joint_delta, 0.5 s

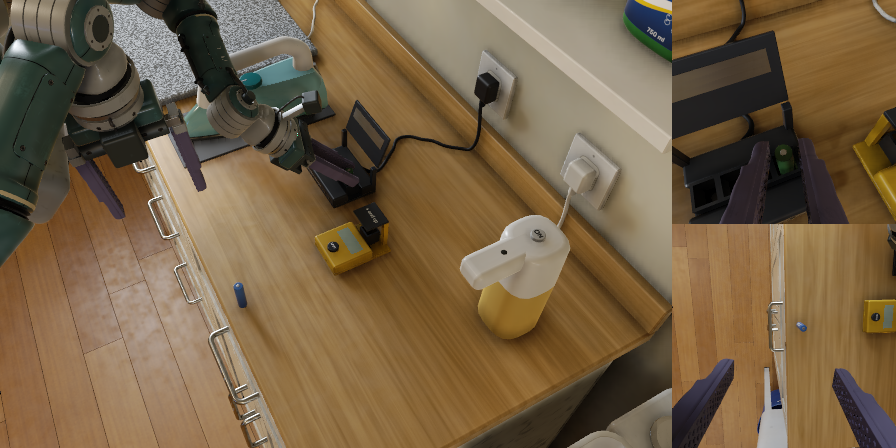R joints 90 3 -67 93 -89 106 -39, 288 43 283, 1 12 -99, 78 62 9, 80. L joints 40 60 -76 103 7 -64 -83, 412 344 50, 63 35 -69, 48 -88 0, 22. Torso joints 671. Camera 614 -315 774, -20 59 -78, 95 30 -2

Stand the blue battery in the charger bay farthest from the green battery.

L507526506559513468493505
